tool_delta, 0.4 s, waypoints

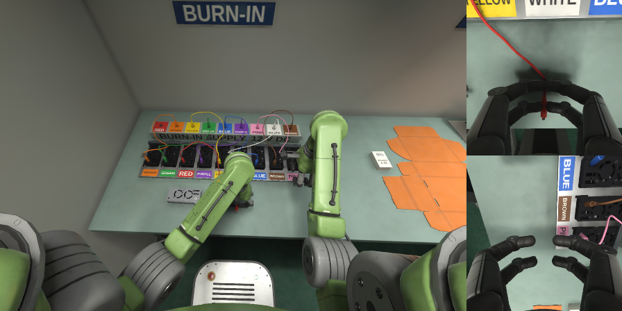R 235 597 324, 0 100 0, 3 0 100, 23, tips 19 -19 131, 18 20 130, -18 20 131, -18 -19 131. L 14 696 265, 0 100 0, 100 0 -7, 0, tips 19 6 129, 18 -5 129, -18 -10 129, -18 10 128. Base. Camera 719, 0 82 57, 100 0 0

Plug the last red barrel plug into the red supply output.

R500500500500500500501t500500500i500500500m500500500r500500500 L559464386496519504500t500483487i500526478m500525481r500475482 B500500500
